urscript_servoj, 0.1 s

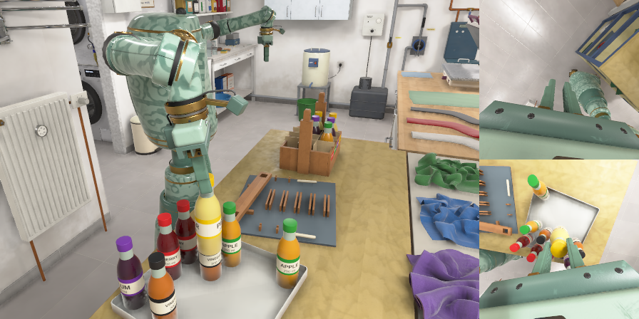R joints 74 112 -74 56 -109 105 -86, 135 -797 1149, 16 -1 -99, -5 -100 0, 28. L joints 89 78 -72 94 137 -130 64, 414 493 1161, 0 0 -100, 3 -100 0, 16. Torso joints 420. Base. Camera 166 -1339 1440, 5 91 -42, 100 -6 -2
servoj([1.2914, 1.9550, -1.2853, 0.9722, -1.8962, 1.8291, -1.4936]) # right
rq_move(189) # right
servoj([1.5577, 1.3610, -1.2620, 1.6362, 2.3870, -2.2650, 1.1174]) # left
rq_move(217) # left
set_torso([0.420])
set_base([0.000, 0.000, 0.0000])

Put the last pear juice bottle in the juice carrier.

servoj([1.2112, 2.0350, -1.1404, 1.1412, -1.9095, 1.9180, -1.5066]) # right
rq_move(212) # right
servoj([1.5560, 1.3616, -1.2618, 1.6345, 2.3861, -2.2629, 1.1138]) # left
set_base([0.000, 0.000, -0.0002])
